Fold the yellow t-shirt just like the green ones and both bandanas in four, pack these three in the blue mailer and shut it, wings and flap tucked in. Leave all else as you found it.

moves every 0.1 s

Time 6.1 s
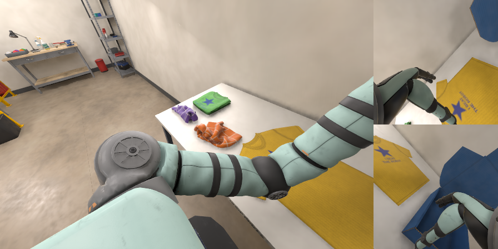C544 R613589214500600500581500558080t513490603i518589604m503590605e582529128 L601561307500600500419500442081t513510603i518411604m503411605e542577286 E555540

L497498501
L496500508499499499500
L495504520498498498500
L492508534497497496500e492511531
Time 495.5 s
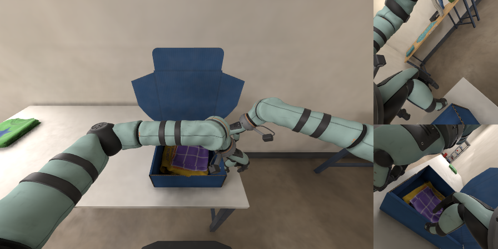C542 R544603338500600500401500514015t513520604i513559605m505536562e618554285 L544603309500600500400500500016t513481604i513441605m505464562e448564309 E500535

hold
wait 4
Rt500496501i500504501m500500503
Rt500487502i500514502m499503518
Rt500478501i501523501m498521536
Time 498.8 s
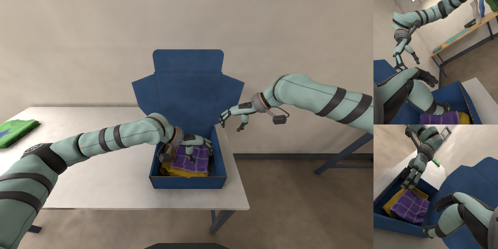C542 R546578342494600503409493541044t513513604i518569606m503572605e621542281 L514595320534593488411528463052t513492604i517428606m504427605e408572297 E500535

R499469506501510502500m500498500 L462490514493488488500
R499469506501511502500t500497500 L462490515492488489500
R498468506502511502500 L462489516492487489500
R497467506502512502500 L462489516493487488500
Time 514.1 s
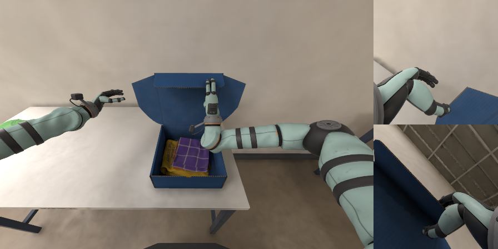C542 R523554368499484599500401484046t513511605i518570605m503571605e589557306 L431567377587509548548500412053t513493604i517428606m504428605e377554268 E500535

R500514505503500500500i500494500m500495500e495519499
R501511504503500500500e495515499
R501508503i500493500m500494500e496512500
R501505502e498507500
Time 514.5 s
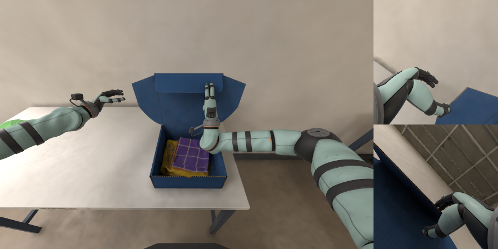C542 R523559370499479598501402479045t513511605i518569606m503569606e588564305 L431567377587509548548500412053t513493604i517428606m504428605e377554268 E500535

Ri499493499m500494499
hold
Rm501496499
Rm501496499
R501497498
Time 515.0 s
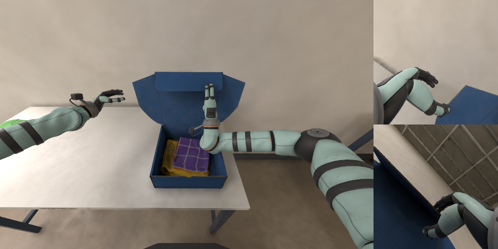C542 R523559371499479598501402479042t513511605i518566605m504567605e588564305 L431567376587509548548500412053t513493604i517428606m504428605e377554268 E500535

R501493496498500500500i500497500m500497499
R501487493496500500500
R501480490494501500500i500498500
R501476488492500500500i500499500m500499500
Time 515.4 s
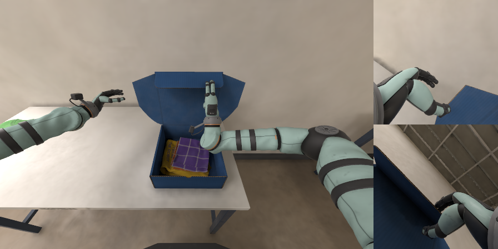C542 R523554368499485599500401485041t513511605i518565605m504565605e591560304 L431567376587509548548500412053t513493604i517428606m504428605e377554268 E500535

R502475488491500500500
R502478488493500500500i500501500m500501500e508481498
R501484490495500500500
R501490494496500500500i500502500m500502500
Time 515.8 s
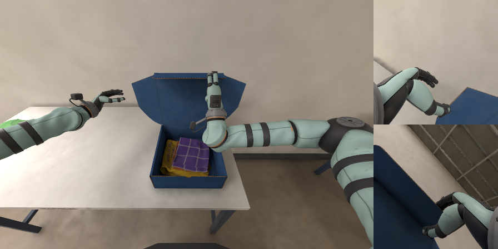C542 R523546363499497600500400497042t513512605i518566605m504566605e595553303 L431567376587509548548500412053t513493604i517428606m504428605e377554268 E500535

R501495497
hold
Ri500501500
hold
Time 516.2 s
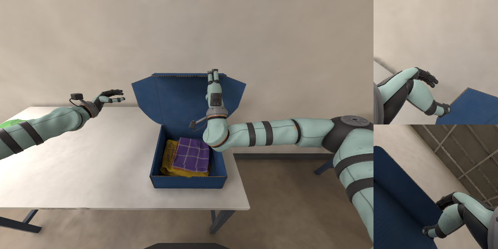C542 R523545363499499600500400499043t513512605i518567605m504567605e595552303 L431567376587509548548500412053t513493604i517428606m504428605e377554268 E500535

hold
hold
R501499499
R501500499
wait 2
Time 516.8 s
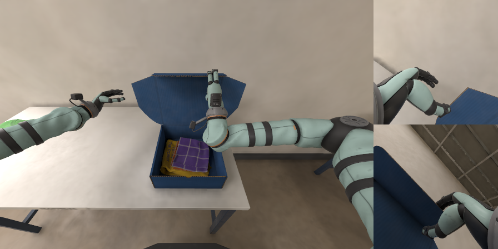C542 R523546363499499600500400499044t513512605i518568605m504568605e595552303 L431567376587509548548500412053t513493604i517428606m504428605e377554268 E500535

Ri500499500
R501497499
R501493503497500500500
R501488506495500500500
R501486507494500500500
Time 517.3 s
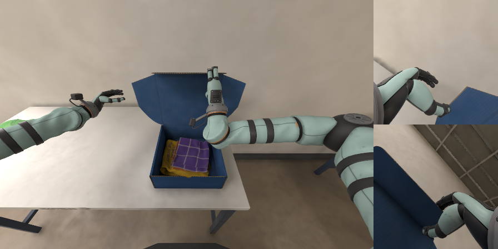C542 R523543365499503600500400503043t513512605i518567605m504568605e595550303 L431567376587509548548500412053t513493604i517428606m504428605e377554268 E500535

R501485507493500500500
R501485507493500500500
R501486506494500500500e500483499
R501491503496500500500e498490500
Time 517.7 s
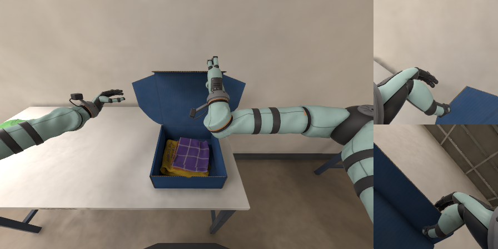C542 R523538368499513599499401513043t513512605i518567605m504568605e595543303 L431567376587509548548500412053t513493604i517428606m504428605e377554268 E500535

Re499497500
hold
hold
R503498489499499503500t500503500i500497500m500498500 L502498499500499500500t500497500i500502500m500503500
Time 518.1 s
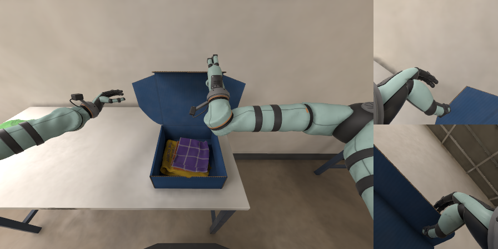C542 R523538369499514599500401514043t513512605i518567605m504568605e595543303 L431567377587509548548500412053t513493604i517428606m504428605e377554268 E500535

R505497479498498507500i500498500m500499500 L503497500501498500500t500494500i500507500m500505500
R507497474497498510500t500508499i500495500m500498500 L505496500501497500500i500504500m500505500
R510498474497497512500t500502500i500498500m500497500e510511495 L505497500500496499500t500495500i500504500m500505500
R515500482496496514500t500505499i500496500m500498500e512509493 L505497500500495499500t500499500i500501500m500501500
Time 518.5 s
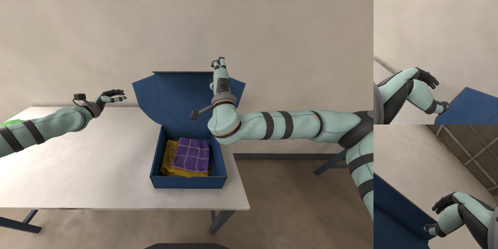C542 R526537359493518598513403519035t513517604i518563605m504565605e600547301 L432567377585508552552500415042t513487604i517433606m504433605e378550269 E500535

R519502490495496516500t500498500i501500500m500498500e515510491 L504497501501496500500t500494499i500505499m500502499
R524505495495496518500i500501500e518511488 L504498501501496500500t500499500i500502500m500502500
R527509496495496518500i500501500e522516484 L504498501500496500500t500495500i500504500m500503500
R529511496495495517500e523523480 L504497500500496500500t501487498i500509499m500506499
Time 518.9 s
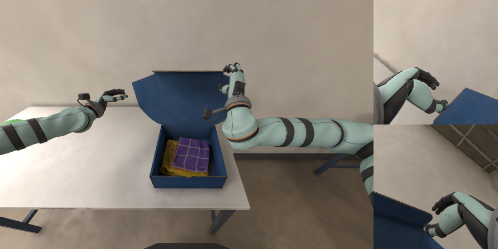C542 R535540356481523595535411528035t513516604i518563605m504563605e609552295 L434566378582507557557500418036t513484604i517436605m504436605e379547271 E500535

R531513497495495517500e524527476 L504497499500496500500t500498500i500502500m500501500
R532514497495496518500e524526474 L504497500500496500500t500504500i500498500
R531514498495496518500e521524473 L504497501501496500500t499508501
R528514499495496517500e518523474 L503499501501496500500
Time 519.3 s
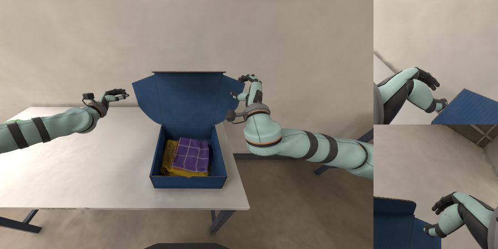C542 R546546355469524592553424538035t513515604i518563605m504563605e619563283 L435566379578507562562500421031t513481604i517438605m504437605e380546273 E500535

R527513501495496517500e514522475 L503498500500496499500
R527513504495496517500e512522475 L503498500500496499500
R527514508495496517500e510521476 L503497500500496500500
R528516512495496517500e506522478 L503497500500496500500
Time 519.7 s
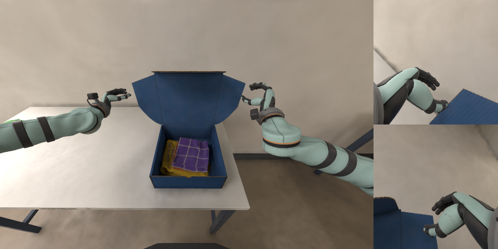C542 R559553358455521587569446549035t513515604i518563605m504563605e625572272 L436565380574506567567500426035t513485604i517437605m504437605e381545275 E500535

R527516515495496518500e503523481 L504498500501497500500
R524515518495496518500e498524487 L504498501501497499500
R521514520495496517500e493526493 L503498501500496499500
R516512522495495517500e488526500 L503498501500496500500
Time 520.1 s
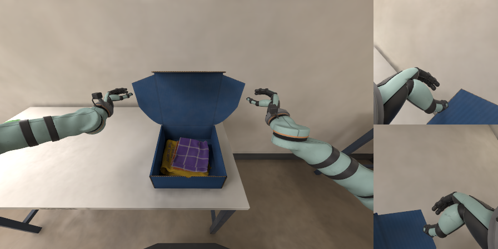C542 R570561366444515582576471558035t513515604i518563605m504563605e625582266 L437565381570505571571500430035t513485604i517437605m504437605e382545277 E500535

R510509524495496517500e483524507 L504497501501496500500
R503506526496497515500e478521515 L503497501501495499500
R498504527496497513500e475518519 L503498500500495499500
R495502524497497510500e477514520 L503498500500496500500
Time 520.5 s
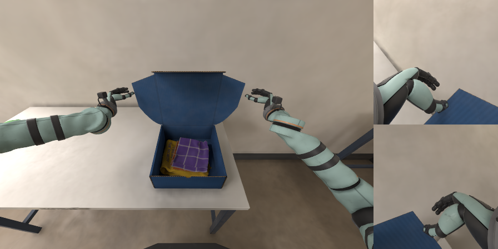C542 R572564376437507578577491563035t513515604i518563605m504563605e616591271 L438565382566504575575500434035t513485604i517437605m504437605e384545279 E500535

R495500519498498507500e483506517 L502497500
R496499510 L502498500500499500500
R498497502
hold
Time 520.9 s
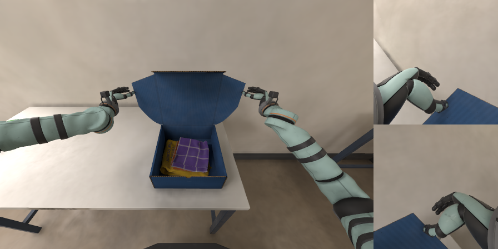C542 R570565383435504576576500565035t513515604i518563605m504563605e612593274 L439564382563504577577500437035t513485604i517437605m504437605e385545280 E500535

L500498498
hold
hold
R499499500
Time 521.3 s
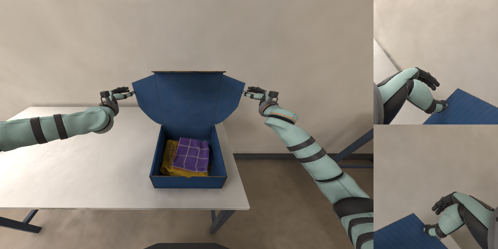C542 R570564383435504576576500565035t513515604i518563605m504563605e612593275 L439564382563504577577500437035t513485604i517437605m504437605e385545280 E500535

hold
hold
hold
R495498499 L505498499
R489498499 L511498499
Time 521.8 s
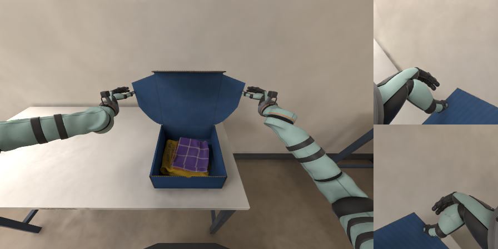C542 R569564383435504576576499565035t513515604i518563605m504563605e611593275 L440564382563504577577500437035t513485604i517437605m504437605e385545280 E500535

R485499499 L515499499
R483499499 L517499499
R482498499 L518498499
R484498498 L516497498
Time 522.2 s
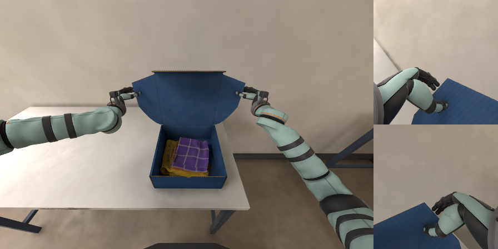C542 R562564383435504576576500565035t513515604i518563605m504563605e606596278 L447564382563504577577500437035t513485604i517437605m504437605e388546284 E500535

R488498498500501501500 L512498498501499500500
R493498497500502501500e493502504 L507499498501498500500
R496498495500506500500e489506503 L504499496500494500500
R498498493500510500500e477517502 L503498492500490500500
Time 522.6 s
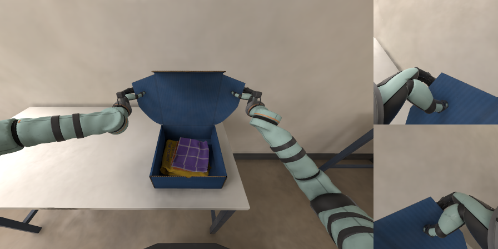C542 R558565383439504579579500561035t513515604i518563605m504563605e602598279 L450564382560504580580500440035t513485604i517437605m504437605e390546287 E500535

R498499491500512500500e469522501 L502499490500488500500
R497500489500512500500e469520500 L502499489500488500500
R497499487500512500500e466519498 L504499488500488500500
R496499486501512500500e464519497 L506499486500488500500
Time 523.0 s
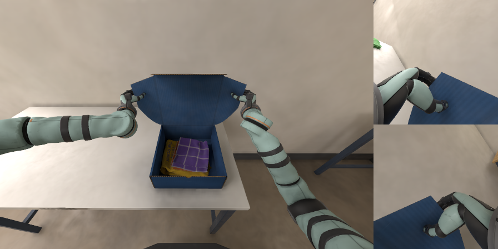C542 R558565379451504587587500549035t513515604i518563605m504563605e589607279 L451565378547504588588500453035t513485604i517437605m504437605e394546290 E500535

R495499485501509500500e473514496 L506499485500491500500
R495499485500505500500 L506499485
R494499485 L508498485500498500500
R493499486500501500500i500496500 L508499485500498500500i501505500e507496505
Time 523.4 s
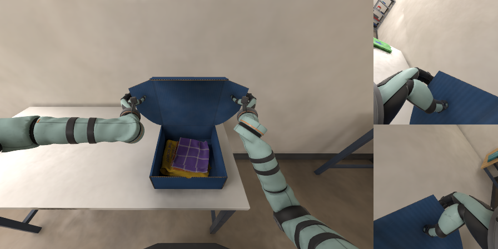C542 R556565372462504592592500538037t513515604i518567605m504563605e581613276 L453565371536504593593500464038t513485604i518433605m504437605e397545292 E500535

R493499488500502500500t500504500i500496500m500499500 L508499488
R494499491t500510498i500492499m500497499 L507498491501499500500t500495500i500504500m500501500
R495499495t501515497i499488498m500495499 L505498495t501489498i499507499m500503499
Lt501484497i499511499m500505499
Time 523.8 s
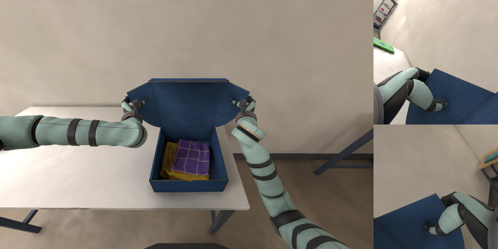C542 R555565369463504593593500537031t513520604i518567605m504561604e578614274 L454565368535503594594500465036t512483604i518432605m504437605e398544294 E500535

Rt501504499i500493499m500499500 Lt501489498i499510499
Rt500498501i500497501m500502501 Lt500498500i500505500m500501500
Rt499494502i500499501m500503501 Lt500503500i500502500m500498500
hold
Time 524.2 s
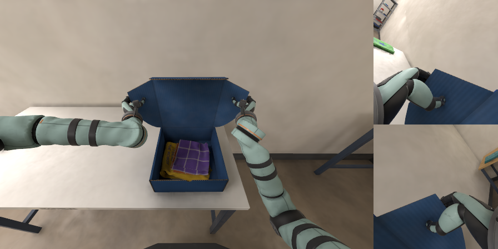C542 R555565369463504593593500537026t513524604i518565605m504561605e578614275 L455565368535503594594500465025t513476603i518435605m504441604e398544294 E500535

Ri500498500 Lt500504501i500501501
Rt500494500m500502500 Li500501501m500498501
Ri500497500 Lt500503501i499501500
Ri500495500 Lt500503501i499502500
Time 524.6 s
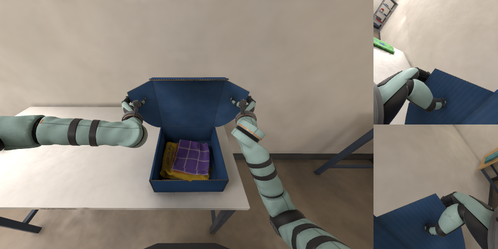C542 R555565369463504593593500537033t512519604i518567605m504562605e578614274 L455565368535503594594500465032t513479604i518432606m504438605e398544294 E500535

Li500501500m500499500
R497499497i499494500 L502499497t500502500
R496499495i499494500 L503499494t500502500i500502500
R495499492i499493500 L505499491500499500500
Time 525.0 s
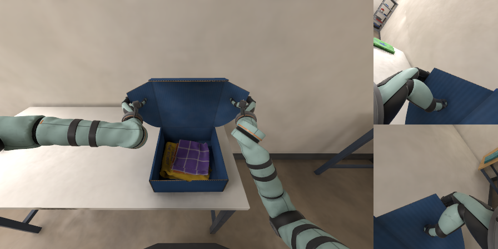C542 R555565368463504593593500537036t512516604i518566605m504563605e578615274 L455566367535503594594500465036t512482604i518430605m504437605e398544294 E500535

R493499490 L506498490500498500500t500502500i500508500
R492499490i500492500 L508498490i500510500
R491499490i500492500 L510498490i500511500
R490499490e497502498 L511498490
